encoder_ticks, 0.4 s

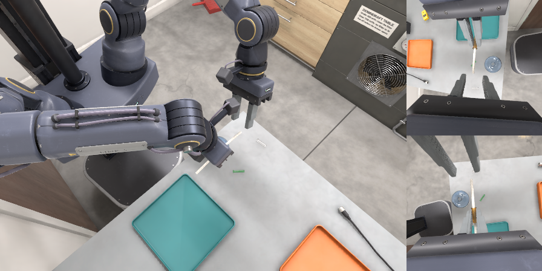R joints -2 50 39 76 -36 62 -36, 546 39 168, 10 34 -94, 98 -17 4, 9. L joints -7 28 -1 86 0 54 81, 550 136 194, 20 -35 -92, -95 17 -27, 37. Torso joints 521. Camera 690 -184 747, -30 36 -88, 79 61 -2
2021,2611,2487,2908,1638,2748,1644,9,1966,2368,2036,3024,2048,2666,2975,37,521

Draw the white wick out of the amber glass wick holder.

2021,2612,2487,2908,1638,2748,1644,6,1964,2373,2036,3026,2048,2659,2978,37,521
